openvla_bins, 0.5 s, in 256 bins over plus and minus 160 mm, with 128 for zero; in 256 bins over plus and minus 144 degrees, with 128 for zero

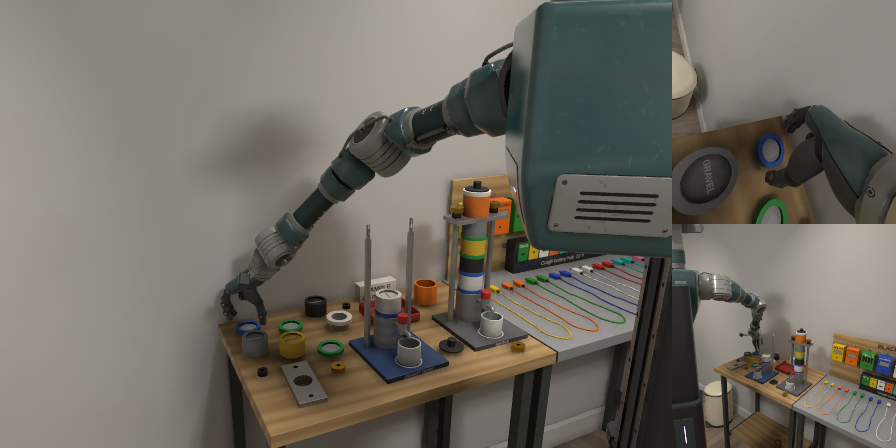R -211 218 1208, 9 89 44, -90 -11 42, 73, tips 15 3 124, 24 91 125, 6 91 125, -10 41 66, -21 39 60. Base. Camera 595, -1 -96 -29

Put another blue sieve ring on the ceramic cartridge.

128 142 131 128 128 128 193 128 128 128 128 128 128 128 128 128 128 128 128 128 128 128 128 128 128
